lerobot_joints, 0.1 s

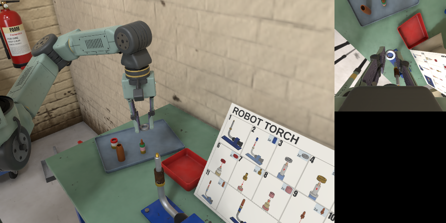R joints -31 105 65 121 63 102 47, 526 -203 230, -1 0 -100, 59 -81 0, 26. Torso joints 618. Base. Camera -3 -650 673, 71 49 -51, 53 -84 -7
{"j1.pos": -30.9, "j2.pos": 105.4, "j3.pos": 65.2, "j4.pos": 121.4, "j5.pos": 63.2, "j6.pos": 101.6, "j7.pos": 47.0, "grip.pos": 21, "t1.pos": 617.6, "forward.pos": 0.0, "left.pos": 0.0, "turn_left.pos": 0.0}

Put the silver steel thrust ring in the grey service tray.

{"j1.pos": -38.2, "j2.pos": 104.0, "j3.pos": 68.1, "j4.pos": 121.7, "j5.pos": 66.3, "j6.pos": 100.5, "j7.pos": 58.3, "grip.pos": 13, "t1.pos": 616.3, "forward.pos": 0.0, "left.pos": 0.1, "turn_left.pos": 0.0}
